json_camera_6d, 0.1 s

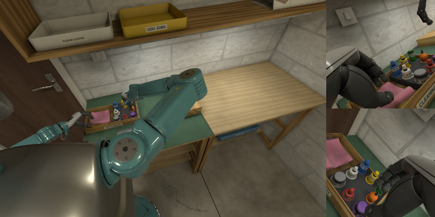R -207 -15 877, -7 64 77, -55 -67 50, 40, tips 15 20 125, 21 74 125, 4 75 125. L -441 76 900, 51 25 82, -12 97 -21, 20, tips 15 -30 124, 21 -64 125, 4 -65 125. Base. Camera 1609, -6 -66 -75
{"right": {"position": [-0.207, -0.015, 0.877], "rotation": [-0.834, 0.383, -0.397, -0.547, -0.670, 0.502], "gripper": 0.040, "thumb": [0.015, 0.020, 0.125], "index": [0.021, 0.074, 0.125], "middle": [0.004, 0.075, 0.125]}, "left": {"position": [-0.441, 0.076, 0.900], "rotation": [0.851, -0.011, -0.526, -0.120, 0.969, -0.215], "gripper": 0.020, "thumb": [0.015, -0.030, 0.124], "index": [0.021, -0.064, 0.125], "middle": [0.004, -0.065, 0.125]}, "base": [0.000, 0.000, 0.000]}

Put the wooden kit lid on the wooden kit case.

{"right": {"position": [-0.177, -0.009, 0.863], "rotation": [-0.818, 0.420, -0.394, -0.574, -0.650, 0.499], "gripper": 0.040, "thumb": [0.015, 0.020, 0.125], "index": [0.021, 0.074, 0.125], "middle": [0.004, 0.075, 0.125]}, "left": {"position": [-0.433, 0.089, 0.894], "rotation": [0.829, 0.043, -0.558, -0.166, 0.971, -0.170], "gripper": 0.020, "thumb": [0.015, -0.030, 0.124], "index": [0.021, -0.064, 0.125], "middle": [0.004, -0.064, 0.125]}, "base": [0.000, 0.000, 0.000]}
